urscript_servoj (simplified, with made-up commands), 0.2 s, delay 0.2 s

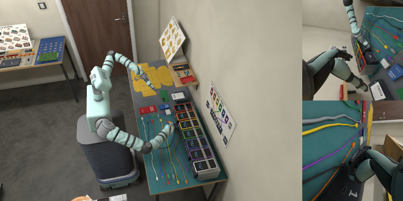R joints 60 39 -71 72 91 -25 -69, 610 -84 34, 66 3 -75, -8 100 -4, 0, tips 14 33 90, 16 42 91, 6 37 58. L joints 66 94 -63 127 95 -27 -27, 471 219 275, 59 -4 -81, -18 97 -17, 81, tips 13 10 103, 18 -89 104, 3 -90 105. Torso joints 280. Base. Camera 242 -1133 1635, 10 66 -75, 98 -19 -3
right: servoj([1.0502, 0.6722, -1.2312, 1.2557, 1.5849, -0.4343, -1.2055])
right: rq_move(255)
right: set_thumb([0.014, 0.033, 0.090])
right: set_index([0.016, 0.042, 0.091])
right: set_middle([0.006, 0.037, 0.058])
left: servoj([1.1544, 1.6355, -1.0949, 2.2210, 1.6538, -0.4629, -0.4686])
left: rq_move(0)
left: set_thumb([0.013, 0.010, 0.103])
left: set_index([0.018, -0.089, 0.104])
left: set_middle([0.003, -0.090, 0.105])
set_torso([0.280])
set_base([0.000, 0.000, 0.0000])

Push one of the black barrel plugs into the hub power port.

right: servoj([1.0688, 0.6639, -1.2448, 1.2418, 1.5649, -0.4524, -1.1758])
right: set_thumb([0.015, 0.035, 0.089])
right: set_index([0.016, 0.041, 0.090])
right: set_middle([0.006, 0.037, 0.057])
set_base([0.000, 0.000, 0.0001])
